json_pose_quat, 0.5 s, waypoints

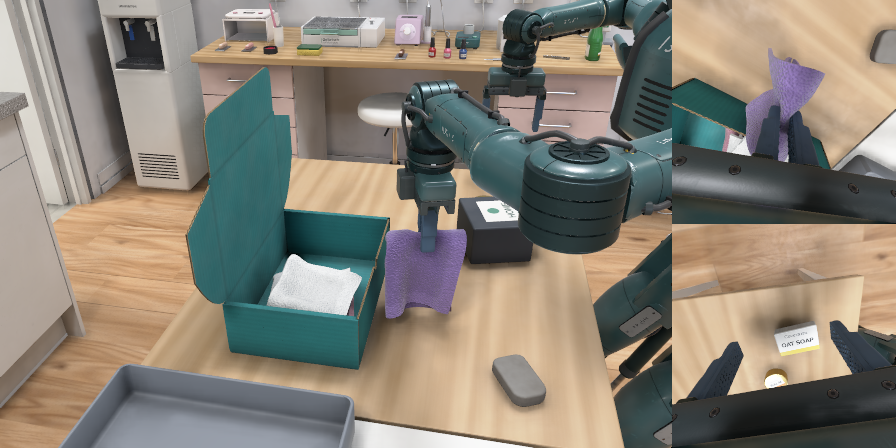R 293 -356 929, 1 0 -100, -99 -10 -1, 97. L 425 174 939, 1 1 -100, -30 95 0, 10. Base. Camera 371 948 1411, 21 -84 -50, -97 -22 -3
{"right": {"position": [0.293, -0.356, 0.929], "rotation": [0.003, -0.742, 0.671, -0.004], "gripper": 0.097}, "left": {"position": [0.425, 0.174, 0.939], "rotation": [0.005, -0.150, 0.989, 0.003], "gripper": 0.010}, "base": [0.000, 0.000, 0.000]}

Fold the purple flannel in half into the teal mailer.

{"left": {"position": [0.433, 0.181, 0.991], "rotation": [0.005, -0.313, 0.950, 0.002], "gripper": 0.006}}
